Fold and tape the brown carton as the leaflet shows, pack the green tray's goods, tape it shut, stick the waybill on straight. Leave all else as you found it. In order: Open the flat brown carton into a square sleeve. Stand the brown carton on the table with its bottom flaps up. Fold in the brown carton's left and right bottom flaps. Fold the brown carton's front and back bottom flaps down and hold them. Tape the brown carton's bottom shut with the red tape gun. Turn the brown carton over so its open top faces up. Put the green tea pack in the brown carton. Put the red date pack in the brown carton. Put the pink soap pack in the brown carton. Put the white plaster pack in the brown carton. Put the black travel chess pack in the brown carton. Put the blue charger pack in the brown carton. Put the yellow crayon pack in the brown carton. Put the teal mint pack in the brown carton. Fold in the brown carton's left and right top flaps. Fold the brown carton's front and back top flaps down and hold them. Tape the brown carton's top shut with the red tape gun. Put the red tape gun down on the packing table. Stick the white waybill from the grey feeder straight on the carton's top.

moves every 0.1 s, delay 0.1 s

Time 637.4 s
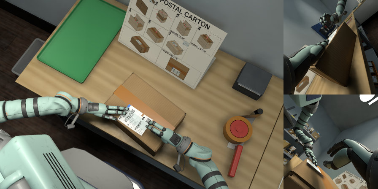C569 R512767316426546549461411525023t512521604i518557606m504557605e571735227 L468794339541591503409542495019t547413563i522386586m506376591e359755322

R529470471t500500501 L507509492i499502503m498503503
R527471473 L503515496i500501502m499503502
R517482483 L502513498i501502503m500503502
R507494495 L502507499i502504504m502504504
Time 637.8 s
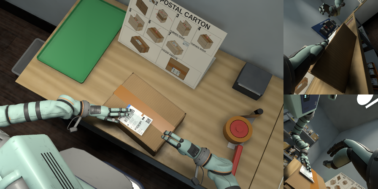C569 R524755305426547549461412525023t512521605i518557606m504557605e575723217 L470796336544590503410544494024t547413563i519381582m501372587e360757320

L503498499i503504505m503506506
L504491498i503504505
L508493493i504503504m503505505
L511500488i503501501m503503503
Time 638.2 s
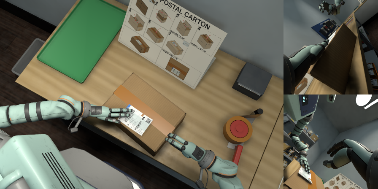C569 R525755305426546548462411525023t512521605i518557606m504557605e575723217 L472794336542591502409542494021t547413563i521383585m503375590e362759319

L508508490i502499499m502502502e511511490
L502513495i501500499m502502502e506507494
L500511498m503502502e503503499
L500505499e503502501
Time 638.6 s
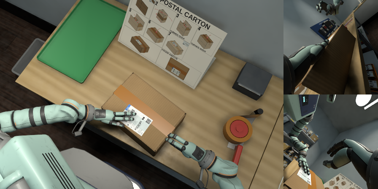C569 R524755305426546548461411525023t512521605i518557606m504557605e575723217 L475797333543590503410543494026t547413563i522378580m502370584e364762316

L501495499m504506507e503501501
L503489497
L507492492i501504504m503505506
L510499489i500501501m501503503
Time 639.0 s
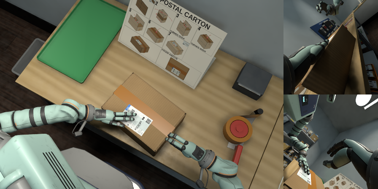C569 R525755305425546548462411525023t512521605i518557606m504557605e575723217 L476794332541591502409541494022t547413563i523382584m505374589e366763315

L507507491i499498498m500503503
L503513496i499499499
L500511499i500499500m500503502
L500505500i500501501
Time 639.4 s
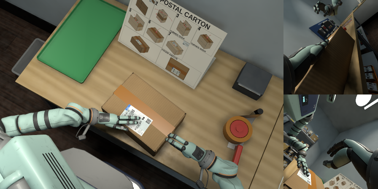C569 R524755305426546548461411525023t512521605i518557606m504557605e575723217 L479797329543590503410543494026t547413563i522378580m504370584e368765313

L501495499m501506506
L503488498i500502502m501507508
L507492493i501501501m501503504
L510499490i501498498m500502503
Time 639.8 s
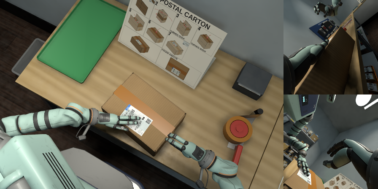C569 R525755305425546548462411525023t512521605i518557606m504557605e575723217 L480794328541591502409541494022t547413563i522381583m505374589e370766313

L507507492m500501501
L502512496i500499499m499500500
L499510499i500500499
L499504500i500502502m501503504
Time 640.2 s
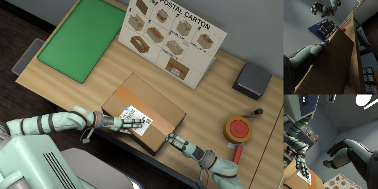C569 R525755305426546548462411525023t512521605i518557606m504557605e575723217 L482797326542591502410542494027t547413563i522377579m503369583e372768311

L499490500i501503503
L498476501i501504504m502505506
L496466504i501501500m501502503
L493463507i500500499m500499499
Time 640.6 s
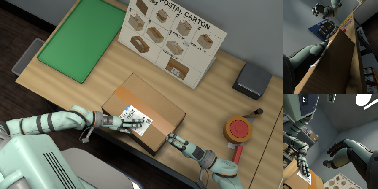C569 R525755305425546548462411525023t512521605i518557606m504557605e575723217 L482790326541591502409541494023t547413563i522382585m504373588e371767313

L484471520i500500499e488485520
L476482533i500497496m499498497e478476526
L472487539m500498498e473468528
L471488541m500498497e472464527
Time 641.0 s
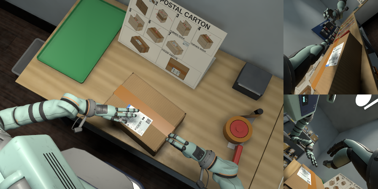C569 R525755305425546548462411525023t512521605i518557606m504557605e575723217 L474780337540592502409540495022t547413563i522383586m504373588e363757324

L471488541m500498497e474462524
L474488537e478464520
L484492523m500500499e488478511
L494497507
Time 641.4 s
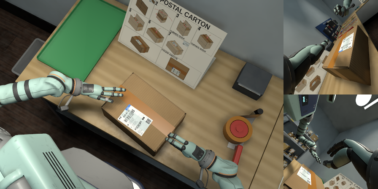C569 R525755305426546548462411525023t512521605i518557606m504557605e575723217 L462775353540591502409541494024t547413563i522382584m504371585e354743332

Lm500500501
hold
hold
Lm500501500
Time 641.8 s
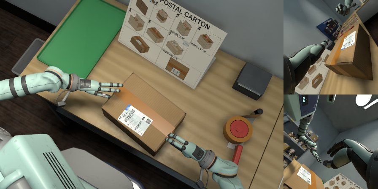C569 R525755305425546548462411525023t512521605i518557606m504557605e575723217 L462775354540591502409540494024t547413563i522382584m504370585e354742332

Lm500499498
L499499498
Lm500499498
hold
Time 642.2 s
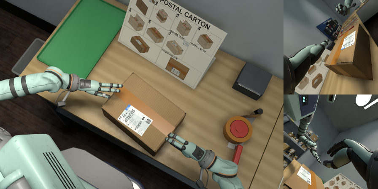C569 R525755305425546548462411525023t512521605i518557606m504557605e575723217 L462775354540591502409540494023t547413563i522382584m504372587e353743332

hold
R495492492t500495500i499505500m500505500 L495493492
R491486485t500489500i499511500m500511500 L491486485
R489484482t500485500i500516500m500515500 L490484483
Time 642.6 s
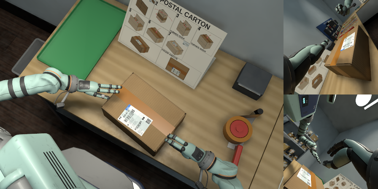C569 R523752302426546549461411525032t512517605i518561606m504562605e575720214 L460772351540591502409540494022t547413563i522382584m504373589e351741330

R489484483t500482500i500518500m500517500 L490484482
R490484483t500481500i500518500m500518500 L490484483
R491485485t500481498i500517498m500518499 L491485485
R494490491t501482494i500517494m500518496 L494490491
